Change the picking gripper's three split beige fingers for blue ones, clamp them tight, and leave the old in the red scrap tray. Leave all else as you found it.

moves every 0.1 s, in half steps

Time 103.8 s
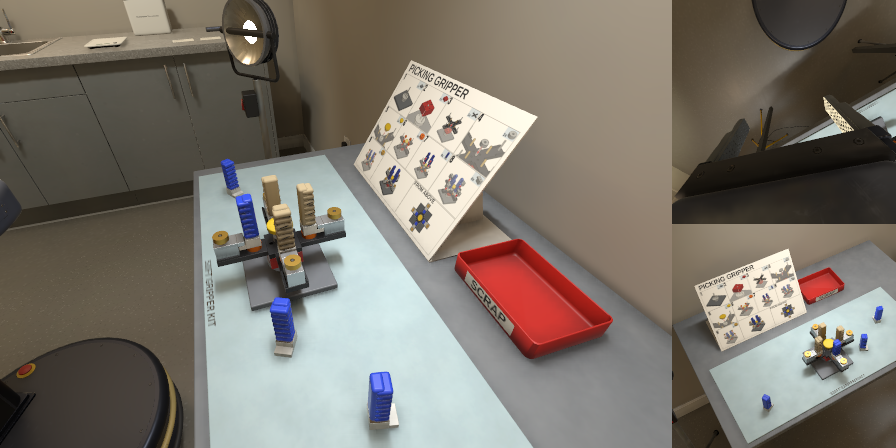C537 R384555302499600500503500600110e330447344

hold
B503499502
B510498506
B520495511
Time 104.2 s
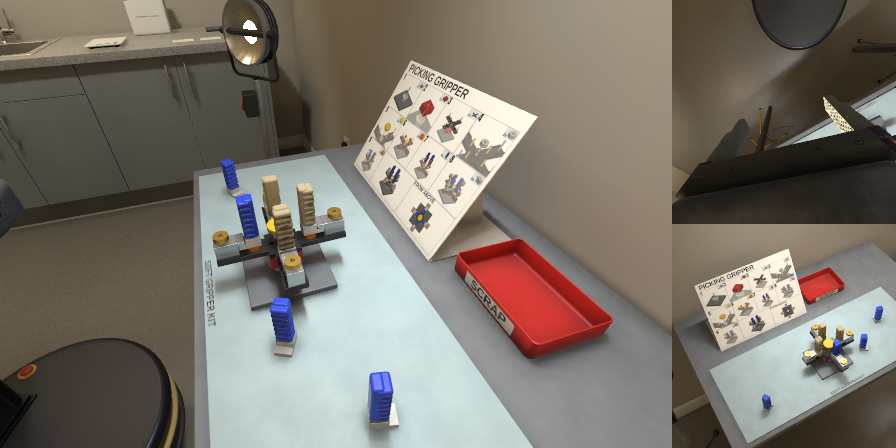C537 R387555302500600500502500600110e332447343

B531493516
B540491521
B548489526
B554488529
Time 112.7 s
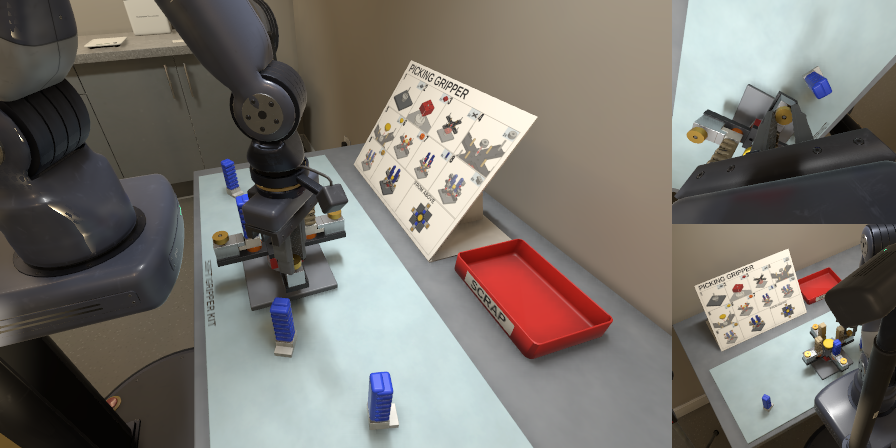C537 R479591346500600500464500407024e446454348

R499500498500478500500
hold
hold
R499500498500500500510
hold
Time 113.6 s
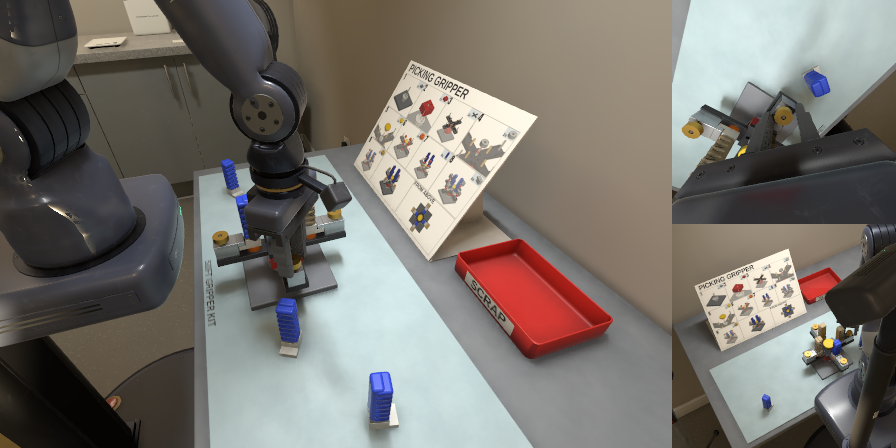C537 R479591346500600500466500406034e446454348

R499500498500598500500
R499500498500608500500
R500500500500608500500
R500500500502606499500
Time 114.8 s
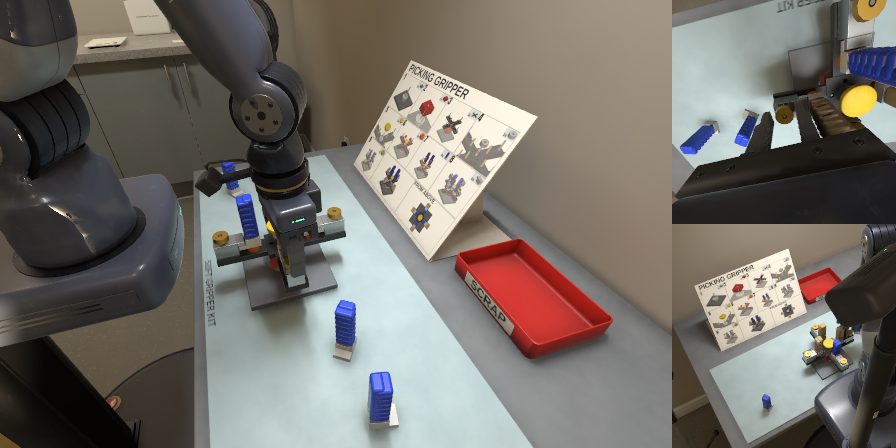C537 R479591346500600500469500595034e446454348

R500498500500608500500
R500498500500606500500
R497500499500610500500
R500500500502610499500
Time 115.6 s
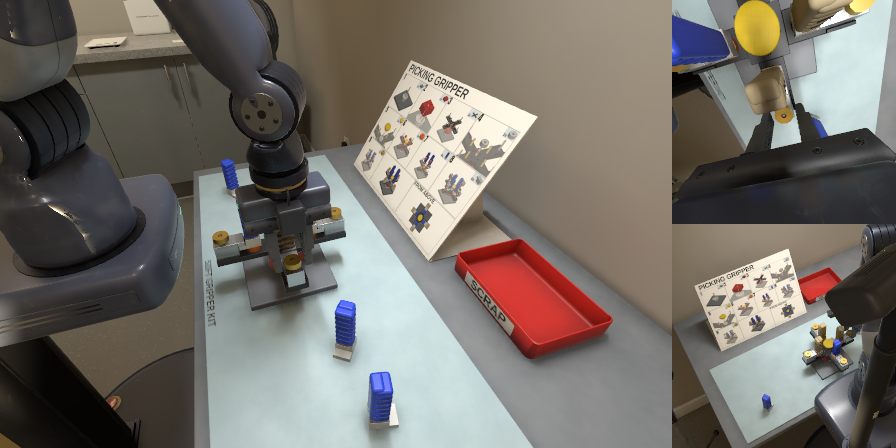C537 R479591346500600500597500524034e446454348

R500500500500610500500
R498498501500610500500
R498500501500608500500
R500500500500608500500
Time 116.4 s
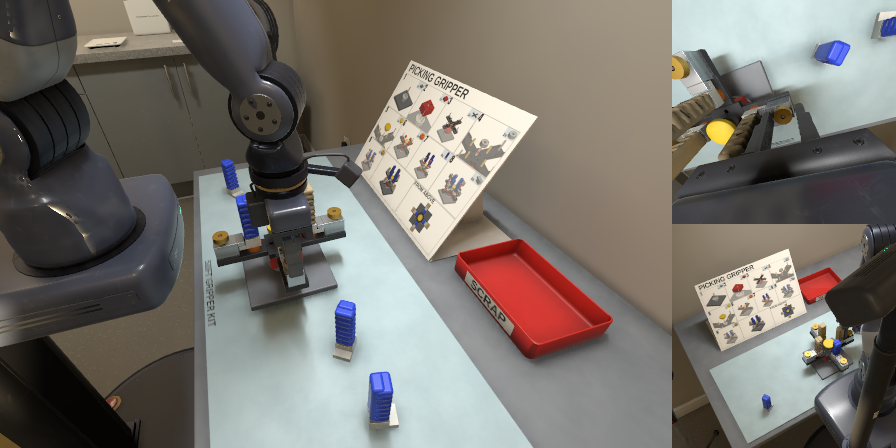C537 R479591346500600500524500403034e446454348

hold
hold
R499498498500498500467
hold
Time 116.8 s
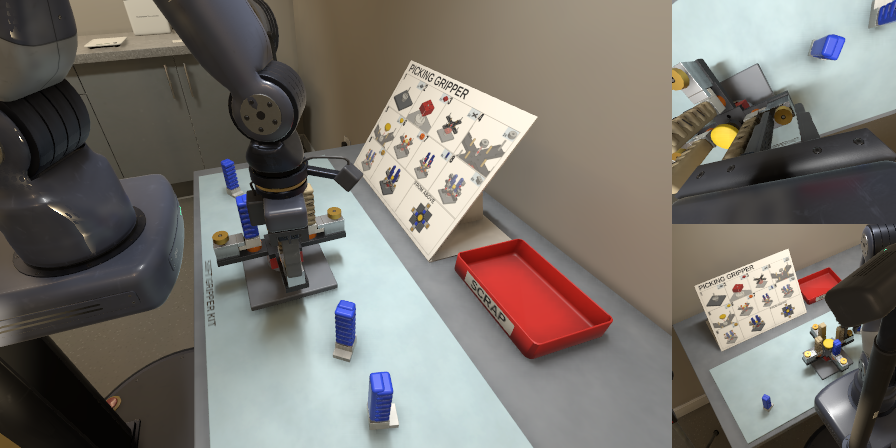C537 R479591346500600500519500402034e446454348

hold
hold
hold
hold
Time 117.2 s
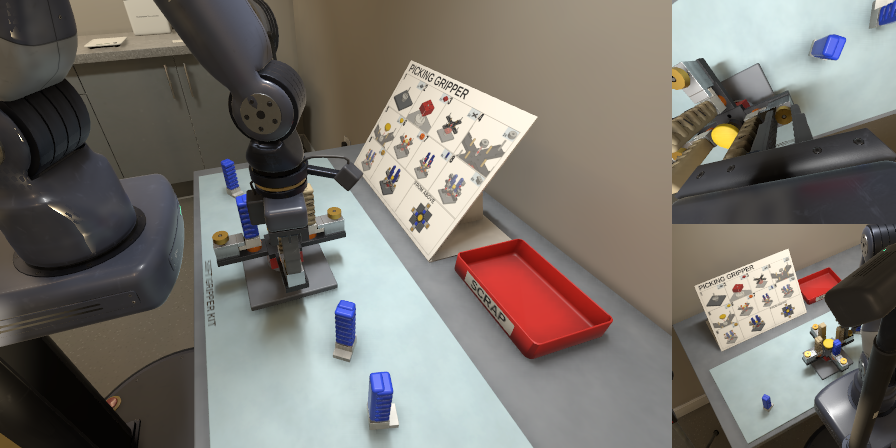C537 R479591346500600500520500402023e446454348

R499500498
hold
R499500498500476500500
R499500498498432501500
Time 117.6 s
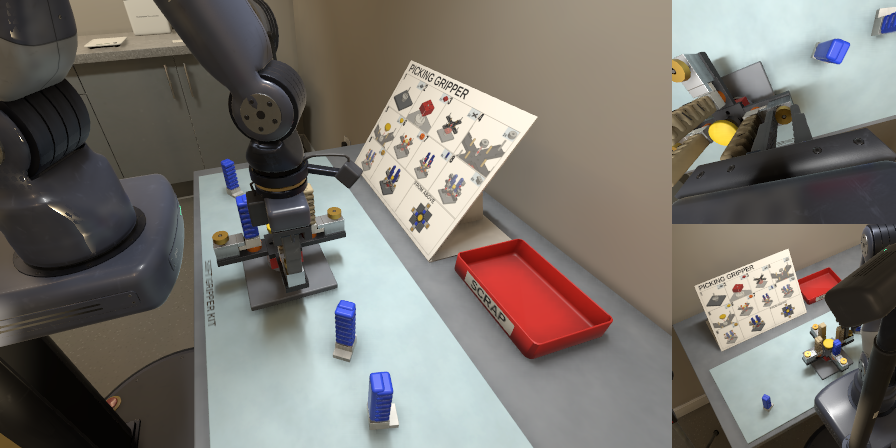C537 R479591346500600500533500406022e446454348

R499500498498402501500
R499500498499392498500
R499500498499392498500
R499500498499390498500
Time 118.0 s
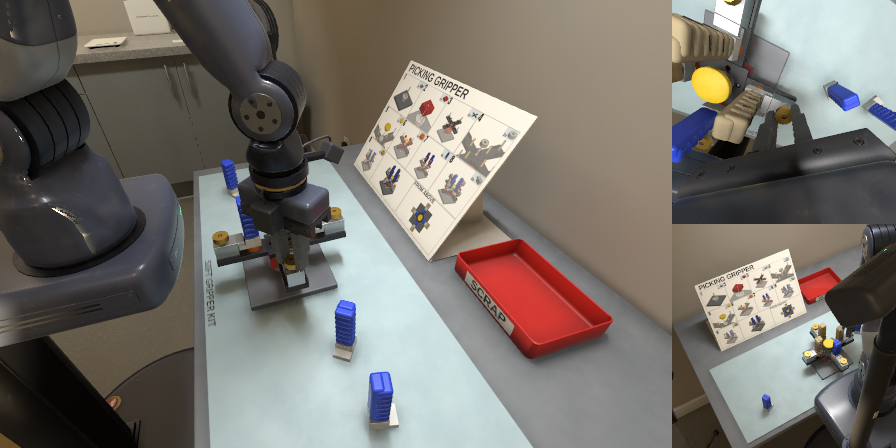C537 R479591346500600501591500458022e445454348

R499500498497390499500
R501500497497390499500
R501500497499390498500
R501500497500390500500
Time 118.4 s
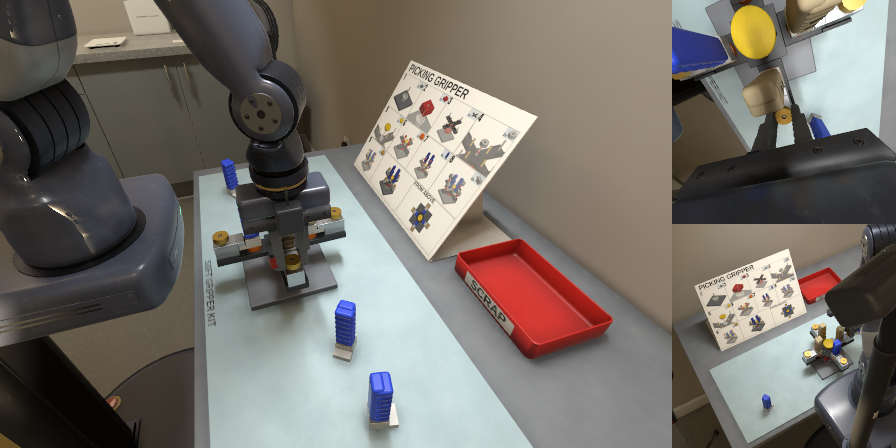C537 R479591346500600500592500539022e445454348

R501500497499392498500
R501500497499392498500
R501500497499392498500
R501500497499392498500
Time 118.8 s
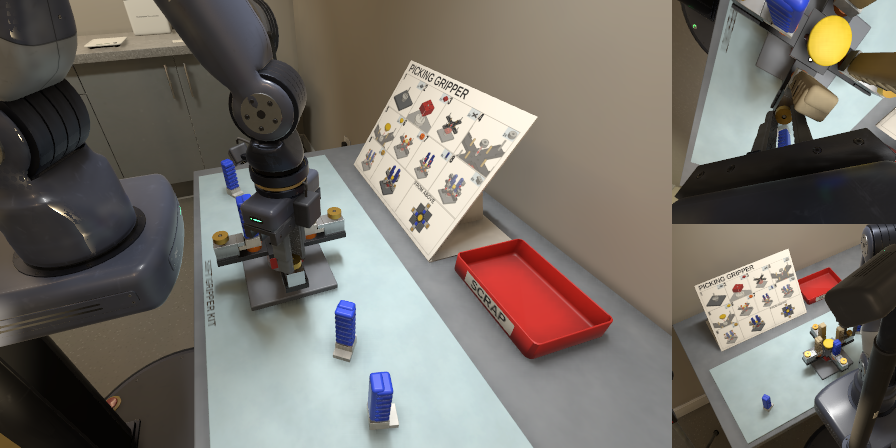C537 R479590346500600501534500594022e445454348

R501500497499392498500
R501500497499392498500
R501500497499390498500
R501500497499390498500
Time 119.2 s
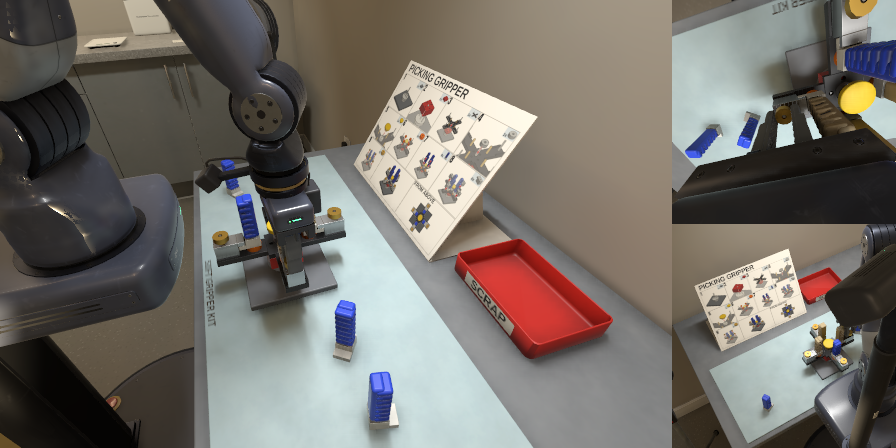C537 R479590346500600501464499593022e445454348

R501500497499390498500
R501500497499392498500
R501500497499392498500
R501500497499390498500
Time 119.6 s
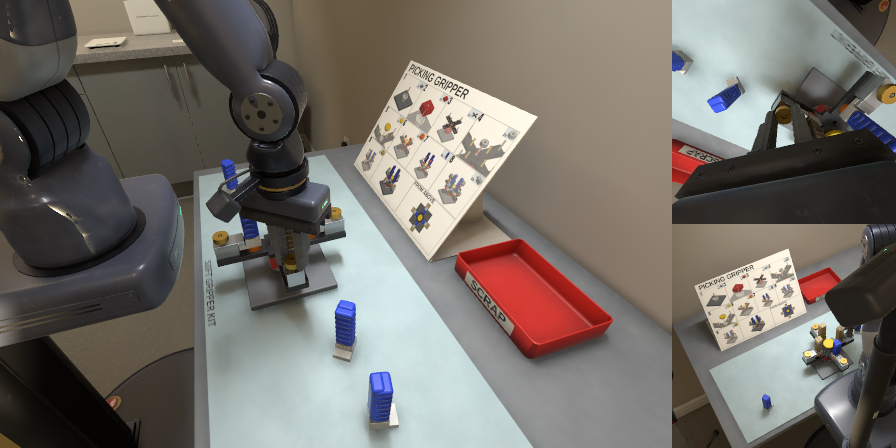C537 R479590346499600501404499528022e445454348

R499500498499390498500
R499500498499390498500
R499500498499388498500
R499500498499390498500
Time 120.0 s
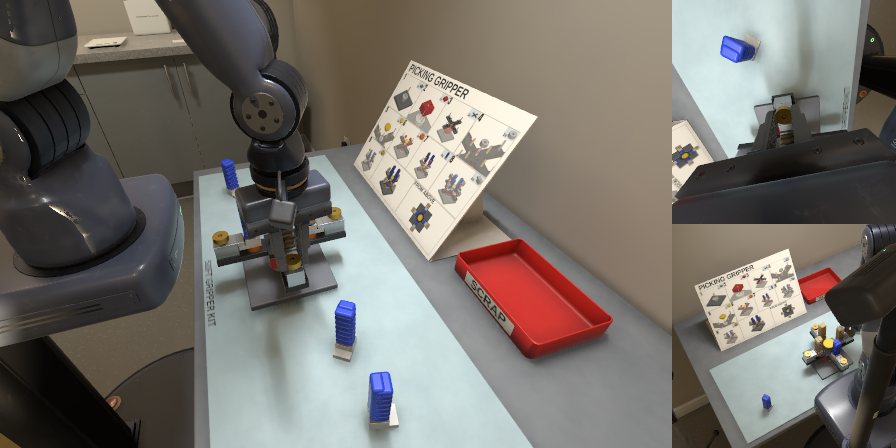C537 R479590346499600500410499457022e445454348

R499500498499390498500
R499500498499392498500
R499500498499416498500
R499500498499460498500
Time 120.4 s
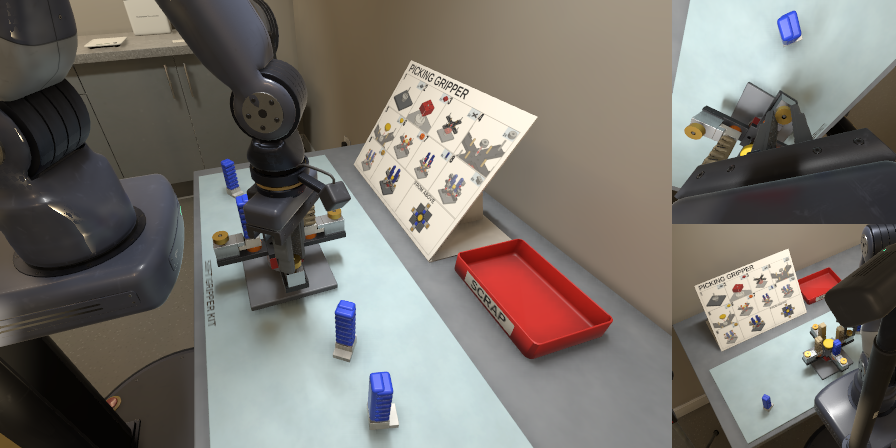C537 R479590346499600500466500406022e445454348

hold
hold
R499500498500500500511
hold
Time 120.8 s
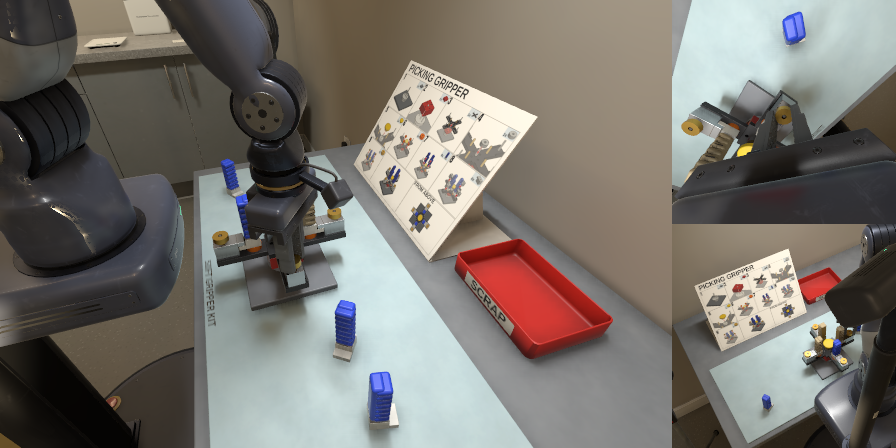C537 R479590346499600500468500405027e445454348

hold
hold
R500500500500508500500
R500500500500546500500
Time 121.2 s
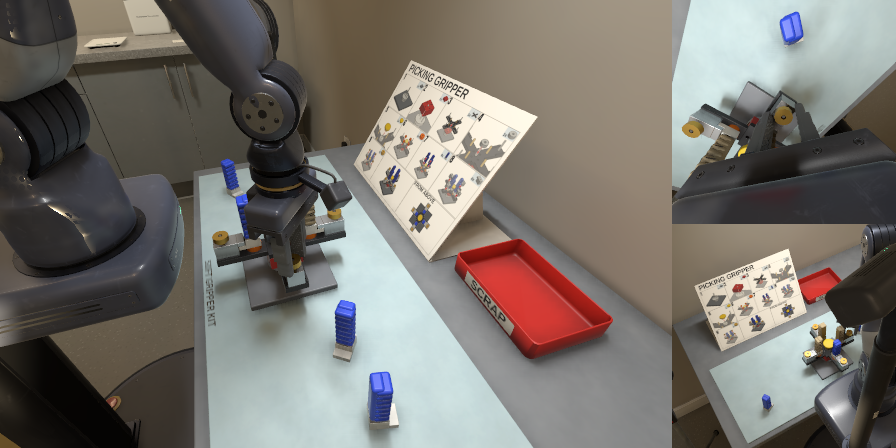C537 R479591346500600500461500408033e446454348

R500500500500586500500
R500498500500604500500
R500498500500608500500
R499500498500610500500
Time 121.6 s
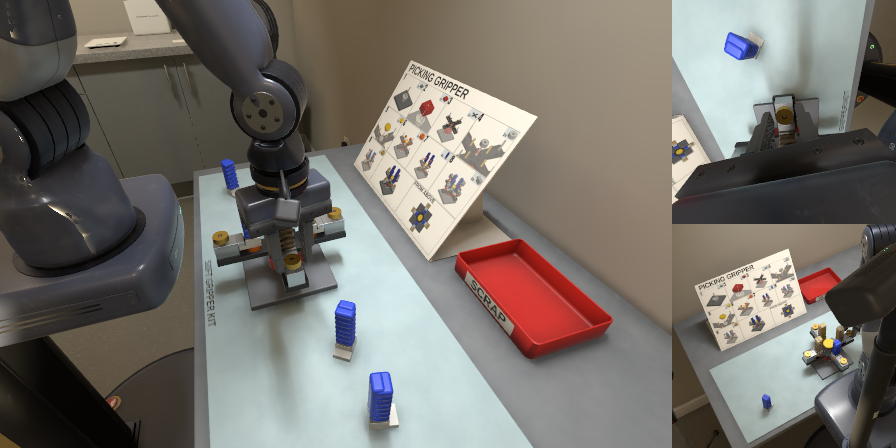C537 R479590346500600500408500461033e445454348

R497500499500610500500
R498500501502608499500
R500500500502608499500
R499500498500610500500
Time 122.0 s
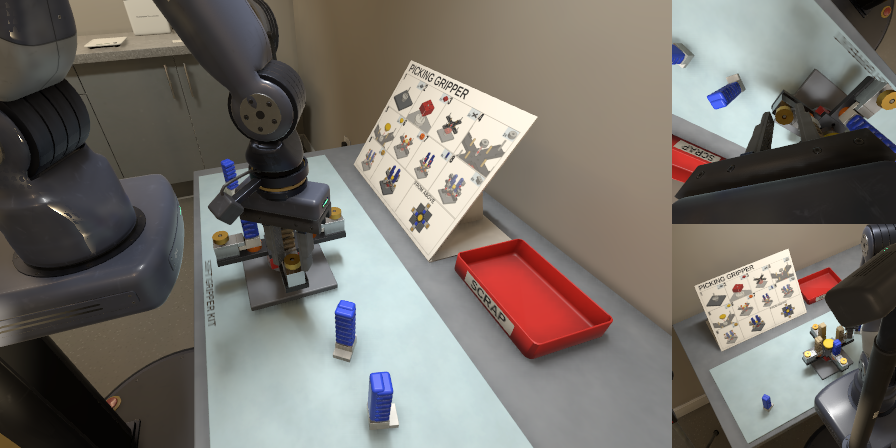C537 R479591346500600500409500542033e445454348

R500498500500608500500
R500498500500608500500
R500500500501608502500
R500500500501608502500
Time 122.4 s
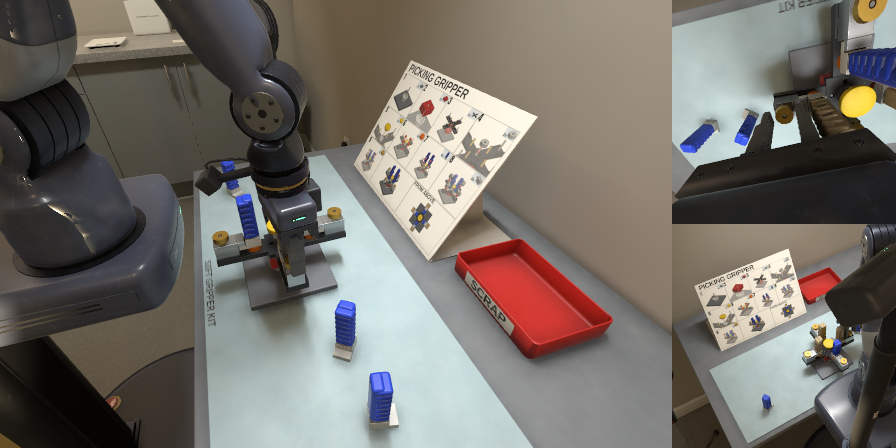C537 R479590346500600500469500595033e445454348

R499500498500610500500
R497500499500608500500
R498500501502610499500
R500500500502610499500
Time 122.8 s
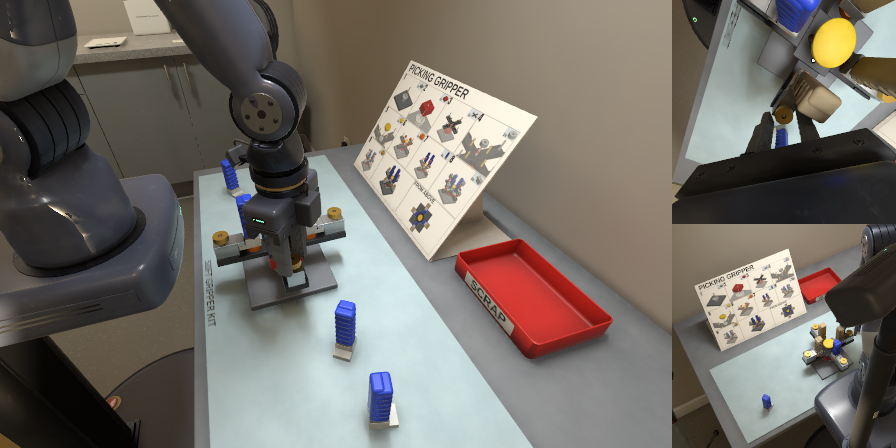C537 R479591346500600500549500587033e446454348

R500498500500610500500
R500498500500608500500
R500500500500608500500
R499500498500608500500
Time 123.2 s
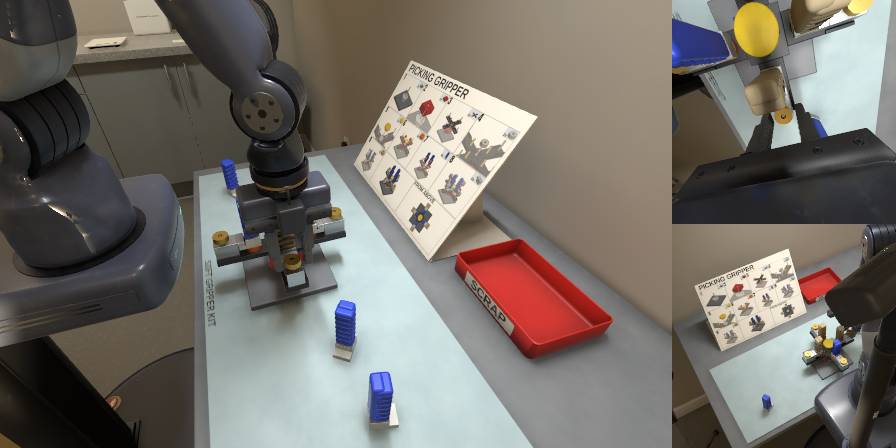C537 R479590346500600500594500534033e445454348

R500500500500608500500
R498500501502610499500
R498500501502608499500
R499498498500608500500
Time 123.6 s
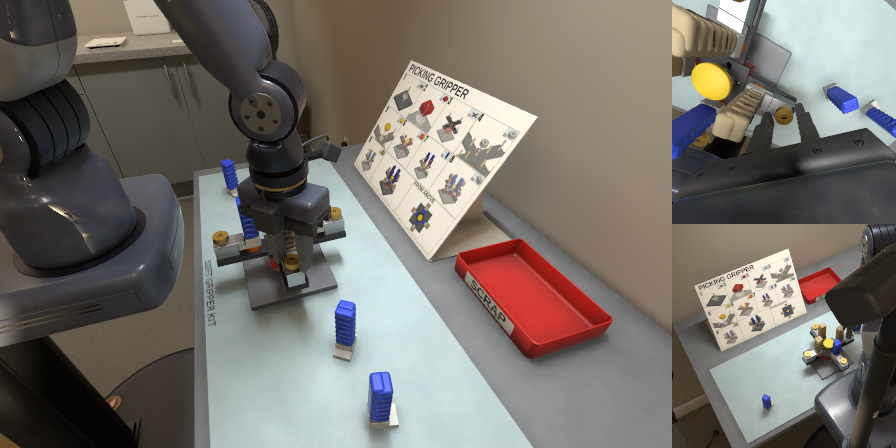C537 R479591346500600500583500445033e445454348

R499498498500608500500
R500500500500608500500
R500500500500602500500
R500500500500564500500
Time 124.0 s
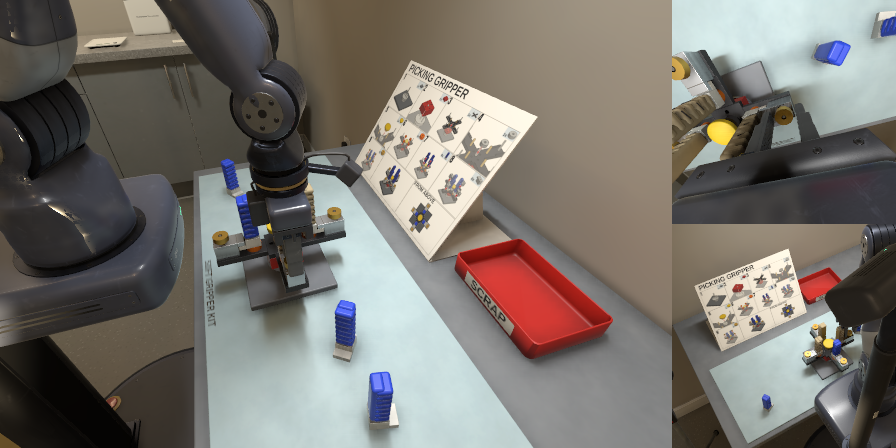C537 R479591346500600500523500403033e445454349

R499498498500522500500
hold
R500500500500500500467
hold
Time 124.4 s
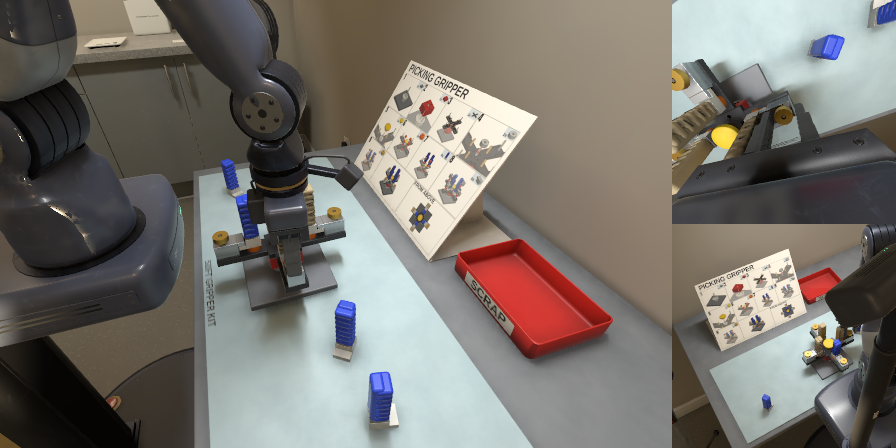C537 R479590346500600500519500402029e445454348

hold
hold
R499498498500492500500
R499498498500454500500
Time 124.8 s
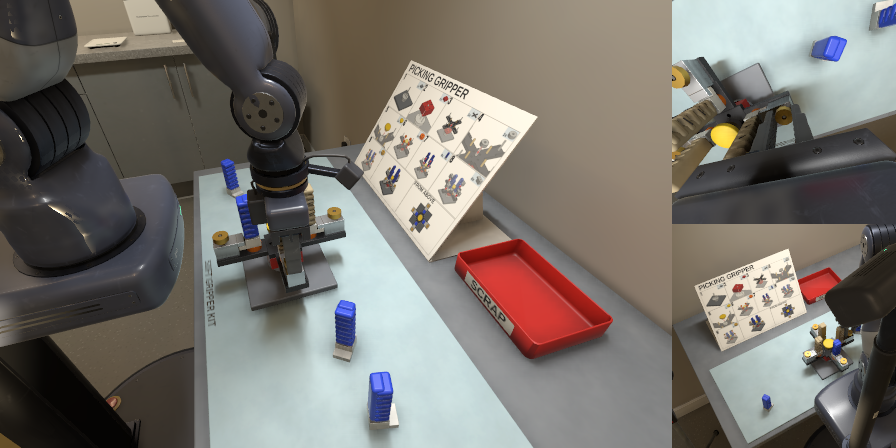C537 R479591346500600500525500403024e446454349

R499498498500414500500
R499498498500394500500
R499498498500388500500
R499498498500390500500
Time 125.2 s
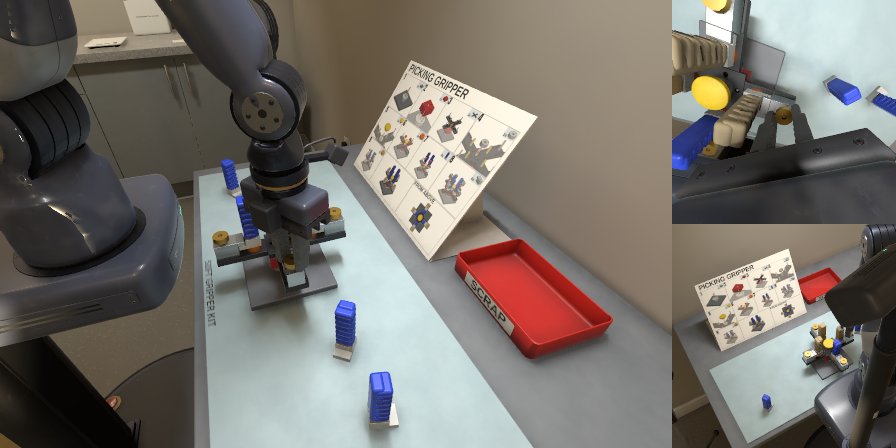C537 R479590346500600500586500450024e445454349

R499498498500390500500
R499498498500390500500
R499498498499392498500
R501498497499392498500
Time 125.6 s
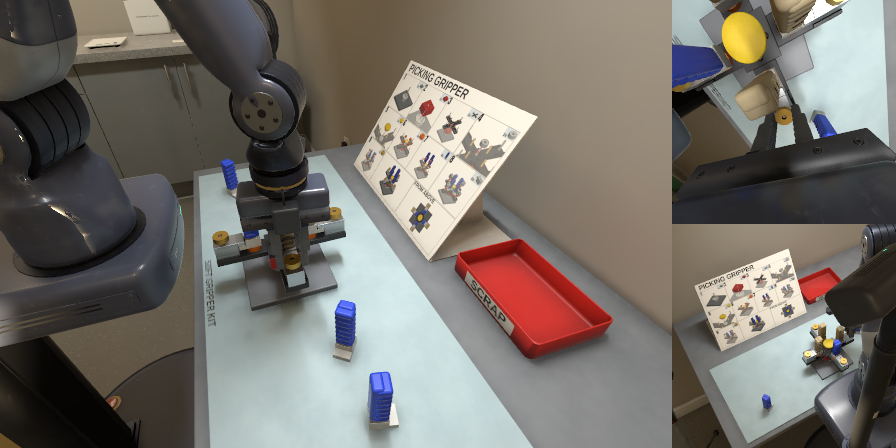C537 R479590346500600500596500529024e445454349

R501498497499388498500
R501498497499390498500
R501498497499390498500
R501498497499392498500
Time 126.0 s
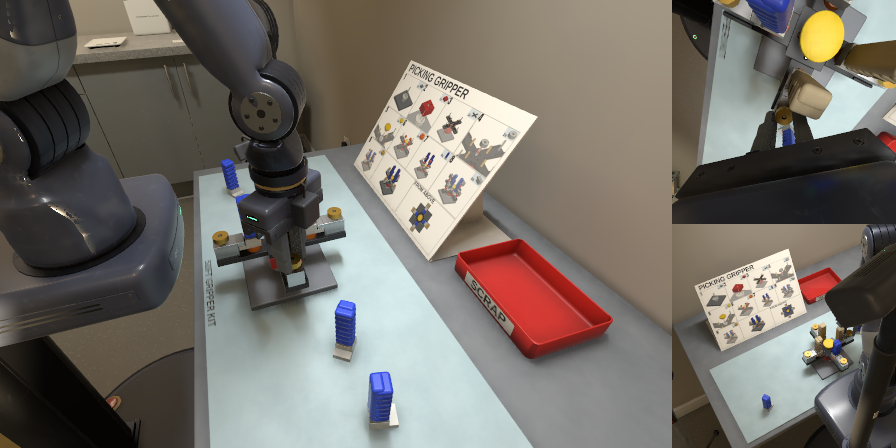C537 R479590346500600500552500585024e445454348

R502498499499392498500
R502498499499392498500
R502498499499392498500
R502498499499392498500
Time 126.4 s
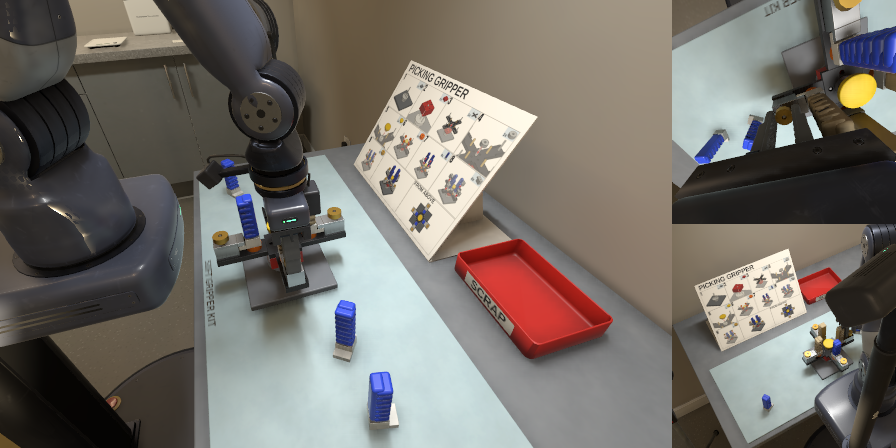C537 R479590346500600500464500593024e445454348

R502498499500390500500
R502498499500390500500
R502498499499392498500
R502498499499392498500
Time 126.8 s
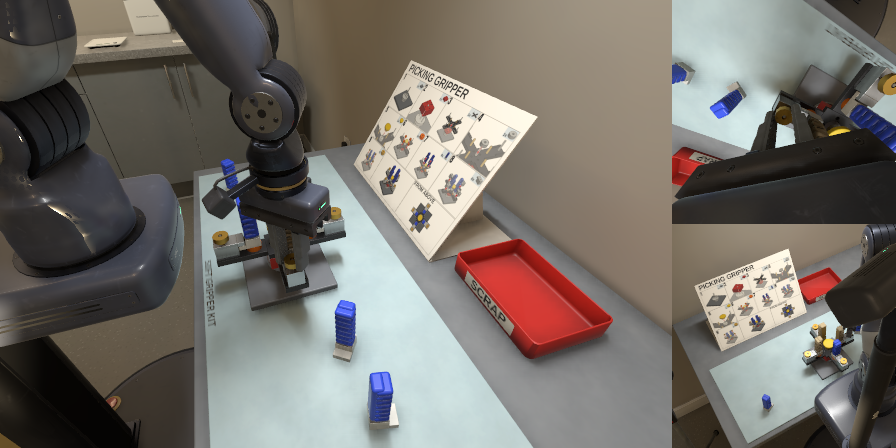C537 R479590346499600500412500547024e445454348

R500498500499390498500
R500498500499392498500
R500498500500392500500
R500498500500390500500
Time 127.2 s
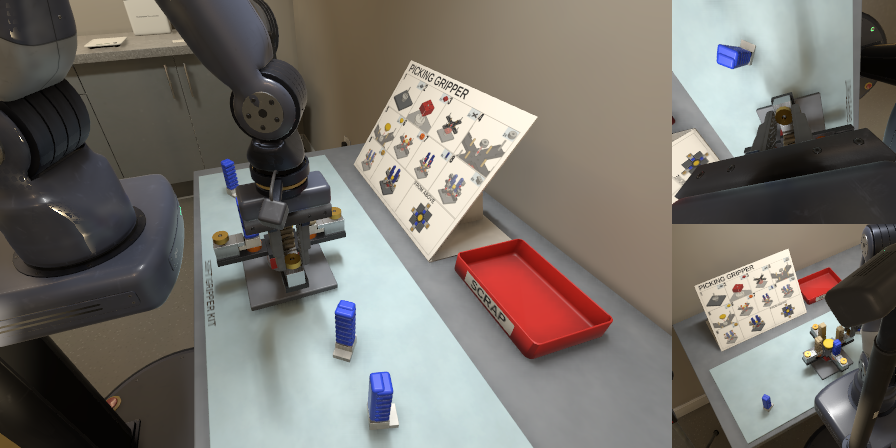C537 R479590346499600500409499458024e445454348

R500498500499390498500
R500498500499390498500
R500498500500396500500
R500500500500436500500
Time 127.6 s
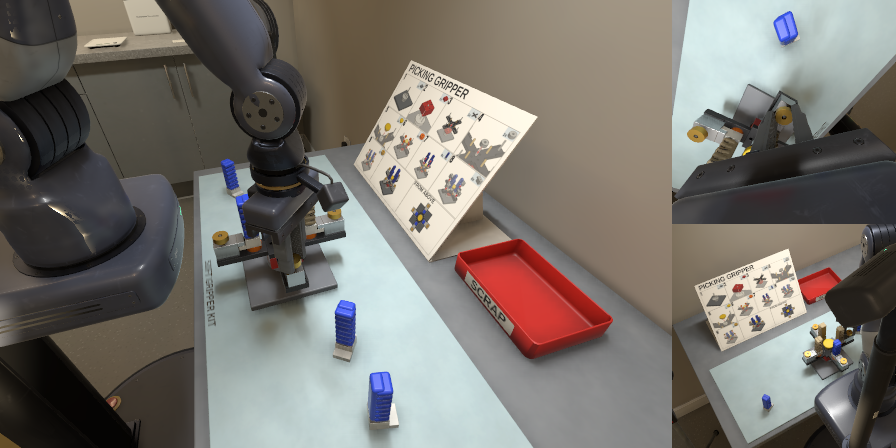C537 R479590346500600500464500407024e445454349

hold
R500500500500496500500
hold
hold
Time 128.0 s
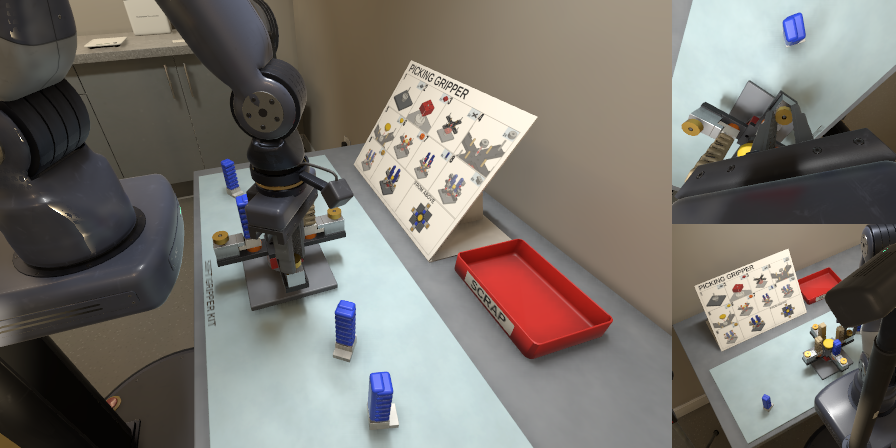C537 R479590346500600500468500405024e445454349

R498500501502502499510
hold
R499498498500500500500
R499498498
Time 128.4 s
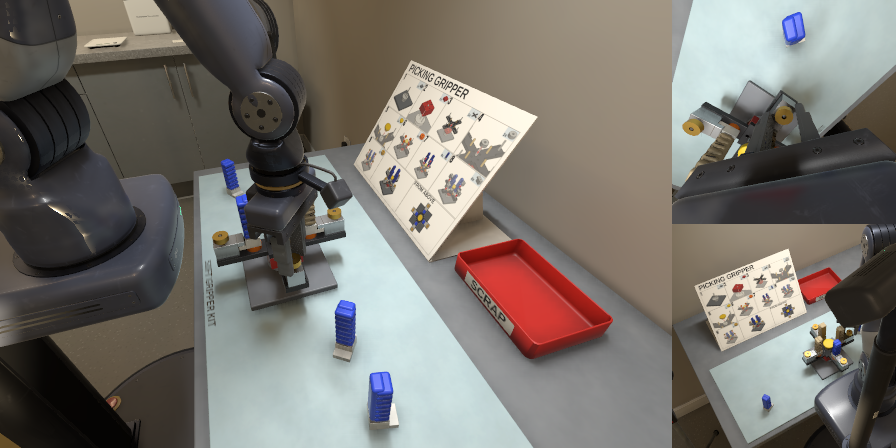C537 R479590346500600500468500405034e445454348

R500500500500508500500
R500500500500546500500
R500500500500586500500
R497500499500604500500
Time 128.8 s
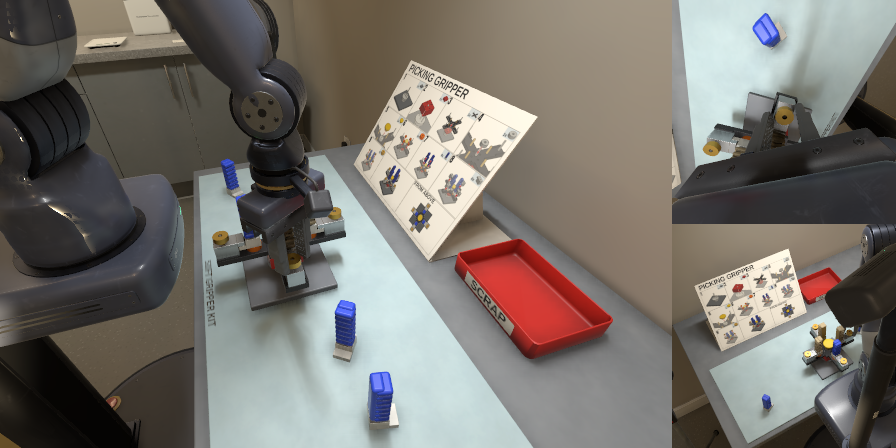C537 R479590346500600500431500428034e445454348

R497500499500608500500
R500498500500608500500
R500498500502610499500
R500500500502608499500
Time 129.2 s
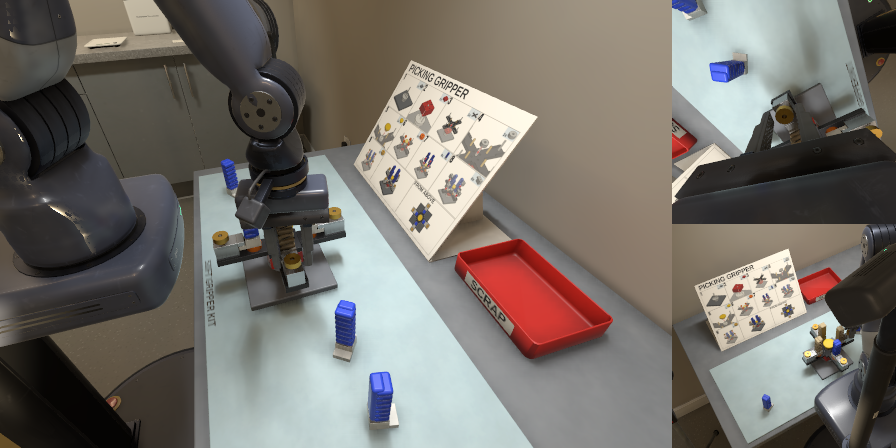C537 R479590346500600500400500502034e445454348

R499500498501608502500
R500500500501610502500
R500500500500610500500
R497500499500608500500
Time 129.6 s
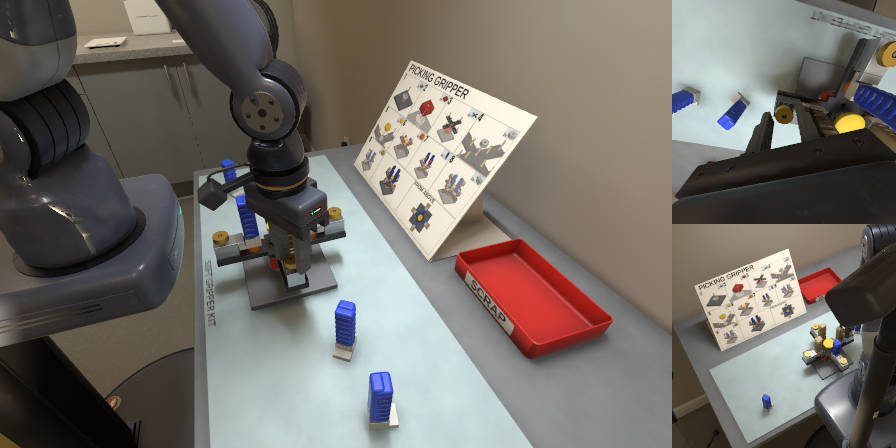C537 R479590346500600500426500567034e445454349

R497498499500610500500
R500498500502610499500
R500500500502608499500
R499500498501608502500
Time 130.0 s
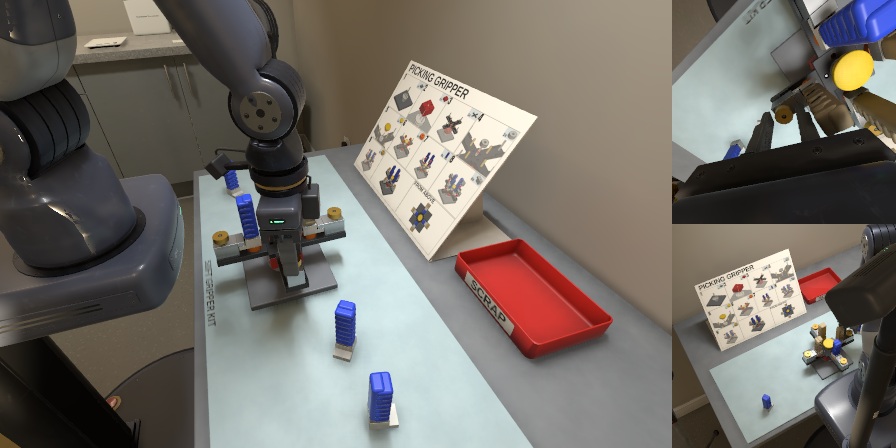C537 R479590346500600500509500600034e445454348

R500500500501608502500
R500500500500608500500
R500498500500608500500
R499498498500610500500
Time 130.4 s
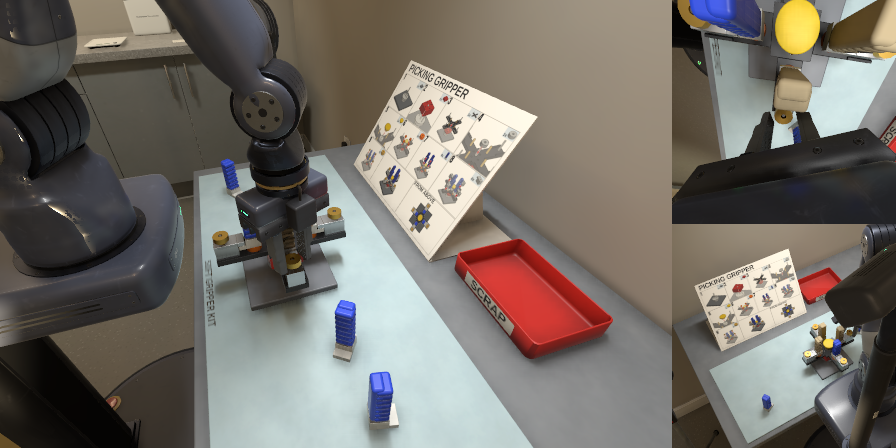C537 R479590346500600500573500569034e445454348

R499500498500608500500
R500500500502610499500
R500500500502608499500
R498500501500608500500
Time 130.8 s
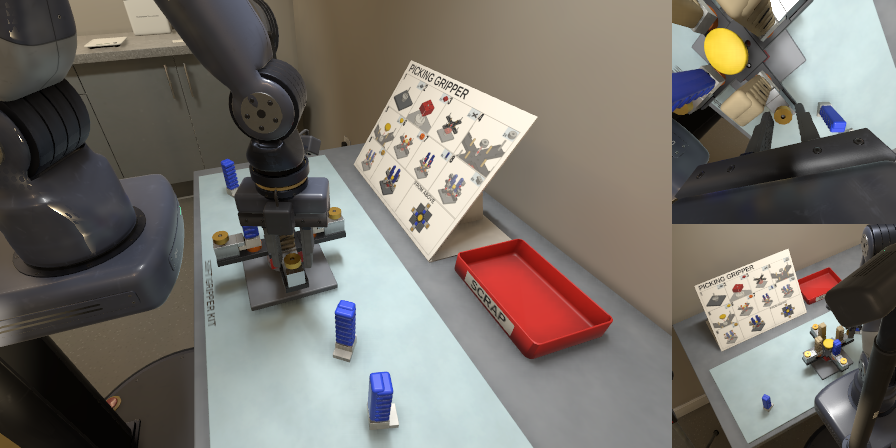C537 R479590346500600501599500483034e445454348

R498500501500608500500
R500498500500610500500
R499498498500608500500
R499500498500608500500
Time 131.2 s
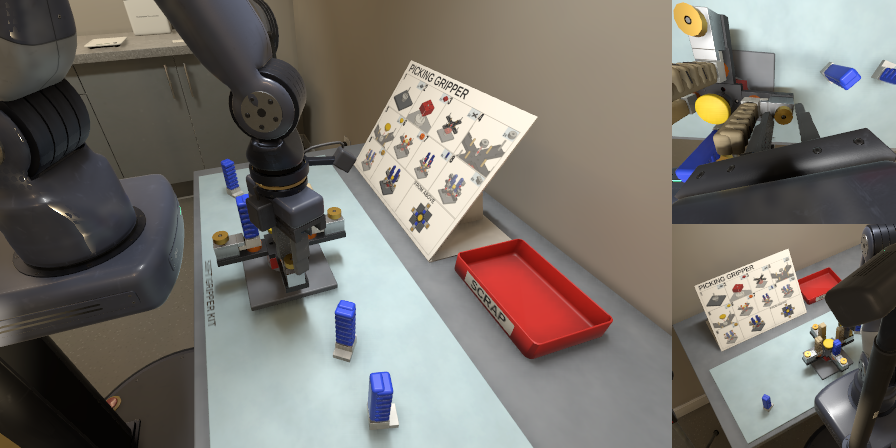C537 R479590346500600500555500417034e445454348

R500500500500602500500
R500500500500564500500
R500500500500522500500
hold
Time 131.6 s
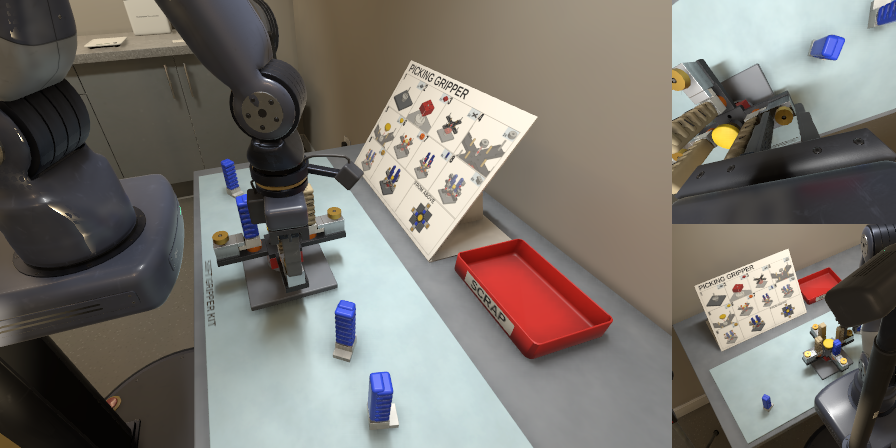C537 R479590346500600500519500402034e445454349

R497498499500500500466
hold
hold
hold
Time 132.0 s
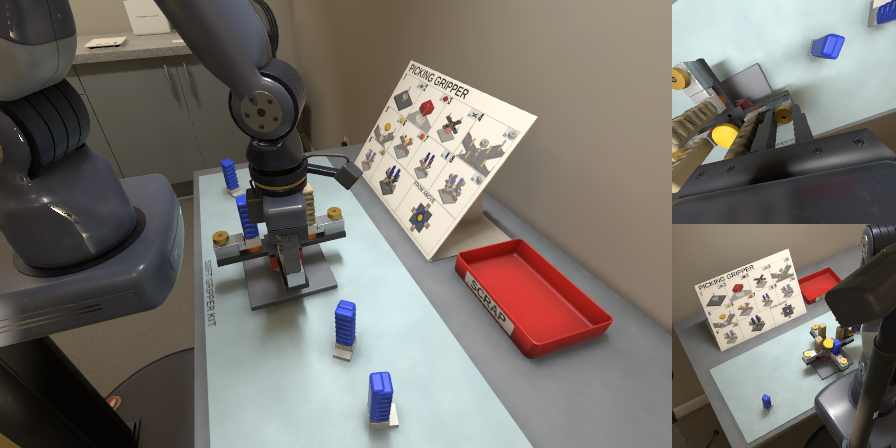C537 R479590346500600500519500402024e445454349

R500500500500492500500
R500500500500454500500
R500500500500412500500
R500500500500396500500
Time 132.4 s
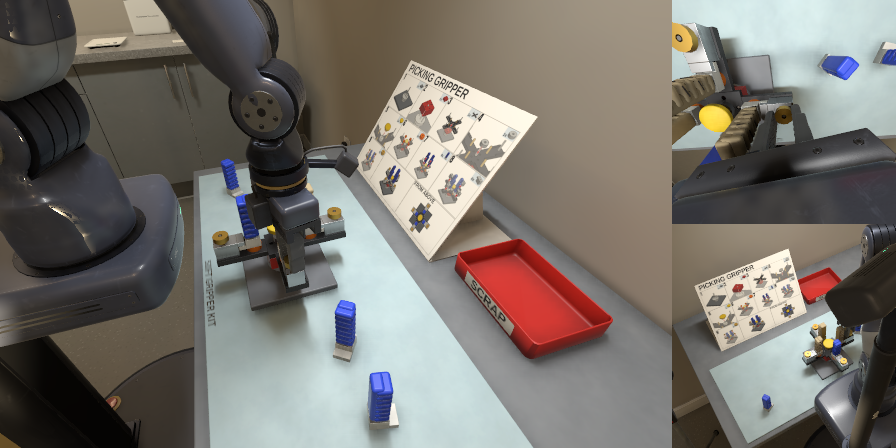C537 R479590346500600500559500419024e445454349

R500500500500392500500
R500500500500390500500
R500500500500392500500
R500500500500392500500
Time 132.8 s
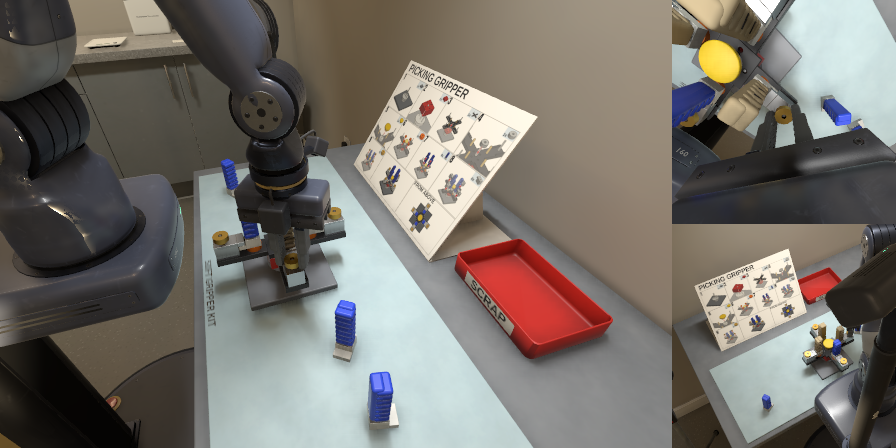C537 R479590346500600500599500489024e445454348

R500500500500392500500
R500500500499392498500
R500500500499392498500
R500500500500392500500
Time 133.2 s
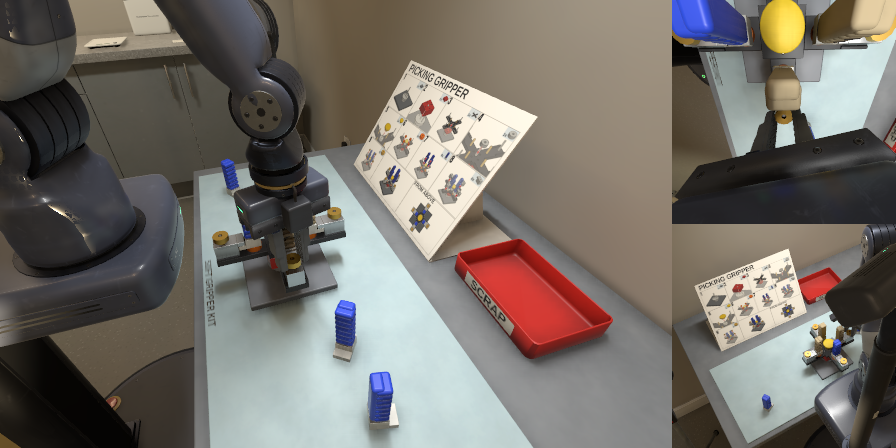C537 R479590346500600500577500564024e445454349

R500500500500390500500
R500500500500390500500
R500500500500390500500
R500500500499390498500
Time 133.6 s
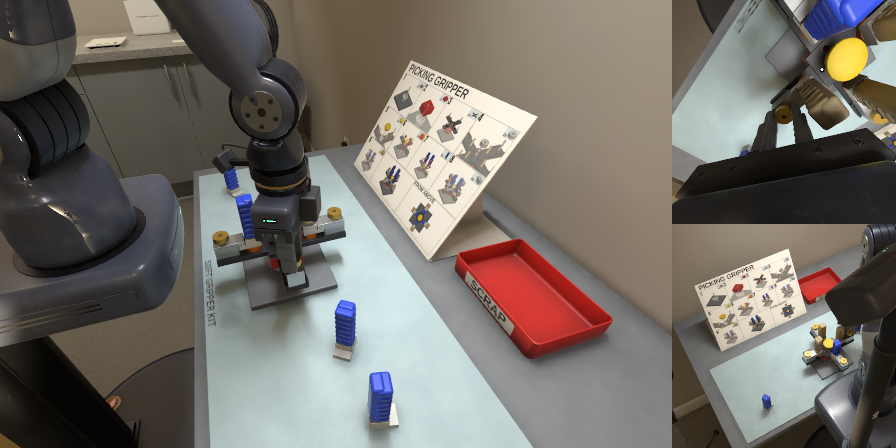C537 R479590346500600500505500600024e445454348

R500500500499390498500
R500500500500390500500
R500500500498390501500
R500500500499390498500
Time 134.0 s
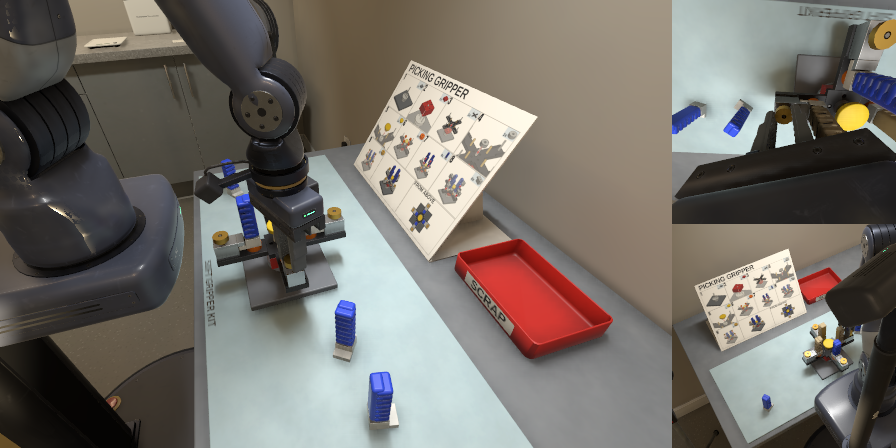C537 R479590346500600500429500571024e445454348

R500500500499390498500
R500500500499392498500
R499500498499392498500
R499500498499392498500
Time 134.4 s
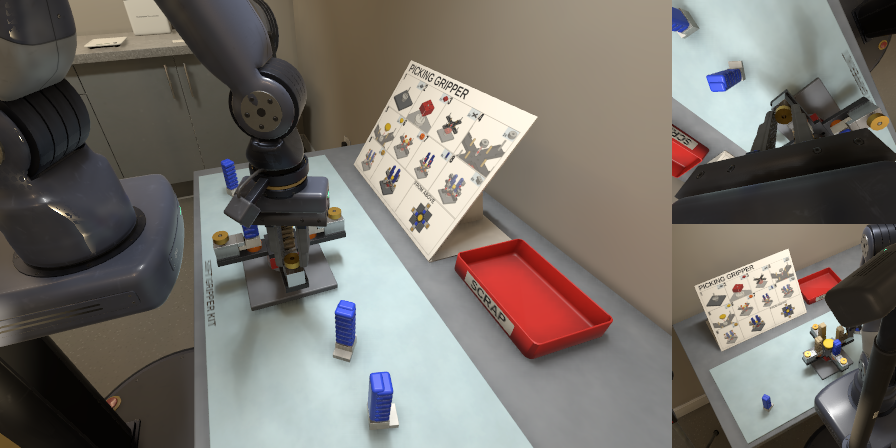C537 R479590346500600500400500496024e445454348

R500500500499390498500
R500500500499392498500
R500500500499392498500
R500500500499390498500
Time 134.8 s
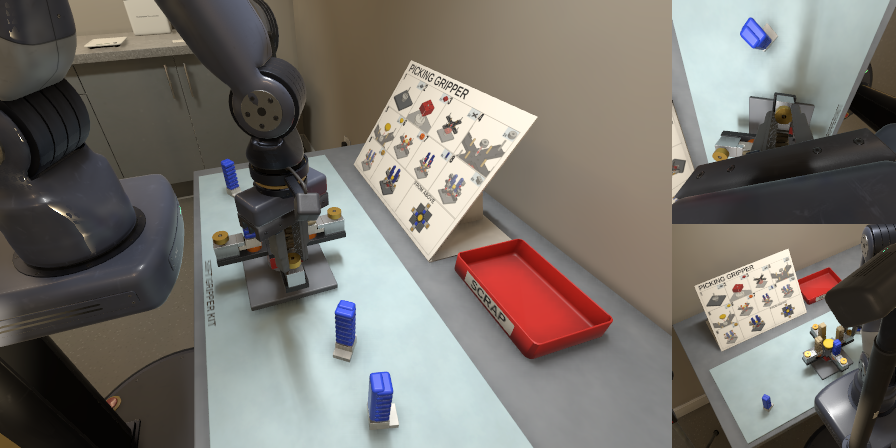C537 R479590346500600500434500425024e445454349

R500500500500400500500
R500500500500436500500
R500500500500478500500
hold
